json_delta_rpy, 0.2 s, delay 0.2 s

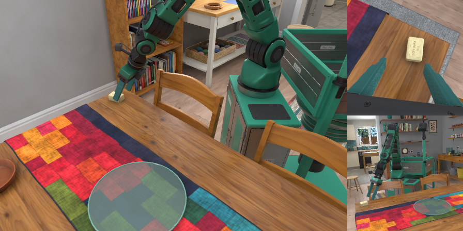R 833 4 64, 42 -21 -88, -45 -89 0, 80. Camera 622 969 649, -1 -81 -59, -100 1 0

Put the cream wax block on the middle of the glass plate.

{"arm": {"position": {"x": 10.9, "y": -16.3, "z": -1.6}, "rotation": {"roll": -0.5, "pitch": -0.5, "yaw": 0.5}}}
